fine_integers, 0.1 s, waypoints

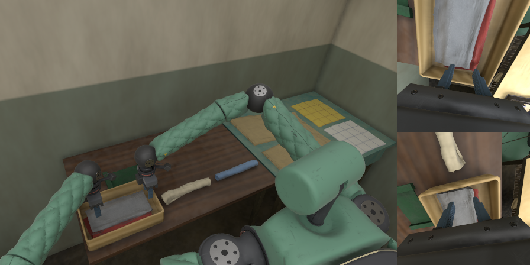R 566 349 116, 0 0 -100, -99 -15 0, 43. L 535 563 119, 0 0 -100, -99 -15 0, 43. Camera -224 486 1073, 72 -32 -62, -35 -93 7
56648,34924,11640,-23799,20493,-85,4259,53497,56325,11908,23774,-20512,-54,4278

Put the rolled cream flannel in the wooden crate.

56894,33597,11772,-23757,20470,-96,4259,53810,54728,12000,23735,-20614,-111,4278
